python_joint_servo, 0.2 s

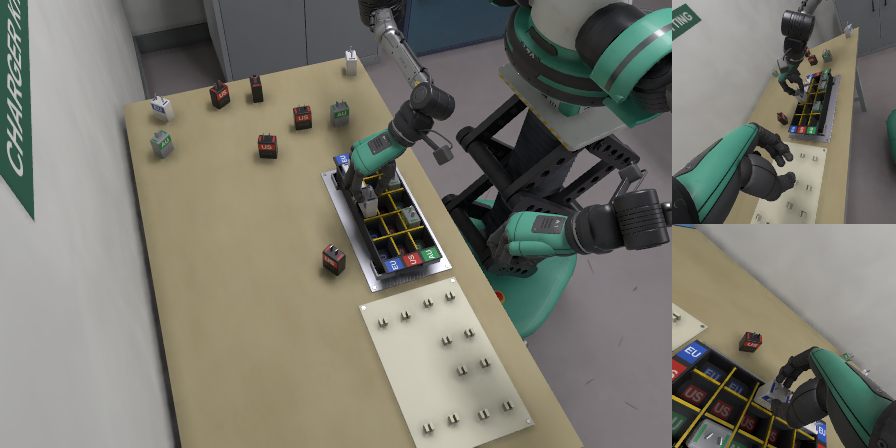R joints 89 10 -88 95 41 -92 89, 514 81 900, 4 -2 -100, 99 -10 4, 22, tips 15 28 124, 24 65 125, 7 65 125, -10 42 56, -22 41 51. L joints 59 107 -48 115 130 -60 -48, 402 372 1004, 3 -4 -100, -62 78 -5, 13, tips 15 -33 124, 24 -61 126, 6 -61 125, -10 -41 66, -22 -39 60. Torso joints 221. Base. Camera 857 701 1751, -24 -54 -80, -92 40 0
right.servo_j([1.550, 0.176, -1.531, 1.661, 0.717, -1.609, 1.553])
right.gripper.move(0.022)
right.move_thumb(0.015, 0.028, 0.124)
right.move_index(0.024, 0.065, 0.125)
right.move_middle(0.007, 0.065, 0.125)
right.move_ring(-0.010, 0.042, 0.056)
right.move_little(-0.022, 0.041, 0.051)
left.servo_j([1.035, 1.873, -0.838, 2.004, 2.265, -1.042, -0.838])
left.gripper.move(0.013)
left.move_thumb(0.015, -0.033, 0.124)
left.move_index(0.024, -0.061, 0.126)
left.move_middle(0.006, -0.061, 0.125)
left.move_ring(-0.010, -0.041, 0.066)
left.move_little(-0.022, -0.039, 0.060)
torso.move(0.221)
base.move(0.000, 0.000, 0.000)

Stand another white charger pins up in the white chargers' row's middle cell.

right.servo_j([1.537, 0.175, -1.572, 1.651, 0.699, -1.573, 1.581])
right.gripper.move(0.007)
right.move_thumb(0.015, 0.040, 0.121)
right.move_index(0.023, 0.060, 0.123)
right.move_middle(0.006, 0.058, 0.123)
right.move_little(-0.021, 0.041, 0.052)
left.gripper.move(0.014)
left.move_ring(-0.010, -0.041, 0.065)
left.move_little(-0.021, -0.039, 0.060)
